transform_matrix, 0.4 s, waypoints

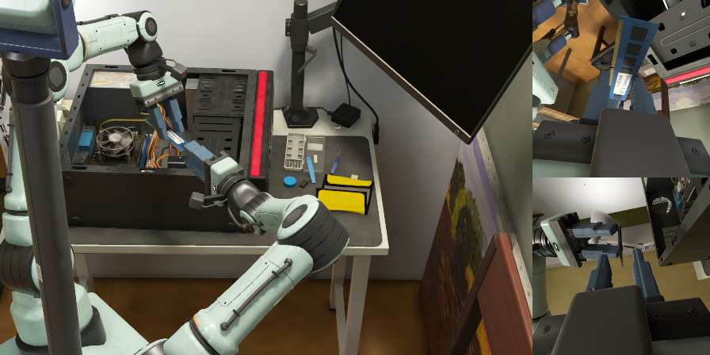R 384 224 282, 9 100 0, 0 0 -100, 29. L 391 302 298, -3 -40 -92, 100 -8 0, 29. Camera -447 -811 1411, 53 52 -67, 71 -71 1
right matrix: 0.996 -0.003 0.088 0.384 -0.088 0.001 0.996 0.224 -0.003 -1.000 0.001 0.282; gripper: 0.029
left matrix: 0.075 0.997 -0.033 0.391 0.912 -0.082 -0.401 0.302 -0.402 0.000 -0.916 0.298; gripper: 0.029

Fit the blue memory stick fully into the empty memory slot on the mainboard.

right matrix: 0.996 -0.003 0.084 0.386 -0.084 0.002 0.996 0.251 -0.003 -1.000 0.001 0.283
left matrix: 0.075 0.997 -0.032 0.391 0.912 -0.082 -0.401 0.302 -0.402 0.001 -0.916 0.298; gripper: 0.001
